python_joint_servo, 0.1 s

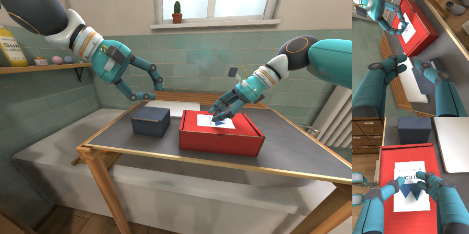R joints 54 40 -29 82 84 -75 38, 553 -102 109, 11 65 -75, 99 -12 4, 23, tips 0 -20 146, 12 19 147, -12 21 147. L joints 121 65 -129 112 34 4 77, 518 90 195, 38 -66 -65, -45 48 -75, 14, tips 0 16 146, 12 -15 147, -12 -15 146. Torso joints 470. Base. Head 4 27. Camera 198 6 280, 89 6 -46, 7 -100 0
right.servo_j([0.949, 0.692, -0.499, 1.428, 1.466, -1.312, 0.663])
right.gripper.move(0.023)
right.move_thumb(0.000, -0.020, 0.146)
right.move_index(0.012, 0.019, 0.147)
right.move_middle(-0.012, 0.021, 0.147)
left.servo_j([2.109, 1.130, -2.259, 1.948, 0.592, 0.064, 1.337])
left.gripper.move(0.014)
left.move_thumb(0.000, 0.016, 0.146)
left.move_index(0.012, -0.015, 0.147)
left.move_middle(-0.012, -0.015, 0.146)
torso.move(0.470)
base.move(0.000, 0.000, 0.000)
head.move(0.068, 0.476)

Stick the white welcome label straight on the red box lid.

right.servo_j([0.970, 0.659, -0.517, 1.405, 1.447, -1.305, 0.676])
right.gripper.move(0.024)
right.move_middle(-0.012, 0.024, 0.149)
left.servo_j([2.110, 1.130, -2.260, 1.946, 0.592, 0.066, 1.338])
left.move_middle(-0.012, -0.014, 0.146)
